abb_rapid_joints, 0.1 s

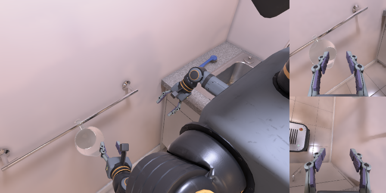R joints -7 15 100 45 -75 -99, 454 -172 52, 28 50 -82, 94 4 34, 70. L joints -40 -1 117 57 -18 95, 415 155 107, 89 -25 -38, -39 -85 -36, 50. Torso joints 931. Camera 33 291 826, 52 -42 -75, -63 -77 -1
T_ROB_R: MoveAbsJ [-6.6,14.6,99.5,45.0,-74.9,-98.8], vmax, fine, tool0;
T_ROB_R: g_MoveTo 70.1;
T_ROB_L: MoveAbsJ [-39.5,-1.1,116.5,56.6,-18.0,95.0], vmax, fine, tool0;
T_ROB_L: g_MoveTo 49.9;
Set_torso [931.3];

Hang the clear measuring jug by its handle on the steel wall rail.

T_ROB_R: MoveAbsJ [-6.5,14.6,99.4,44.9,-74.9,-98.8], vmax, fine, tool0;
T_ROB_L: MoveAbsJ [-47.9,-1.1,120.6,70.5,-16.1,80.5], vmax, fine, tool0;
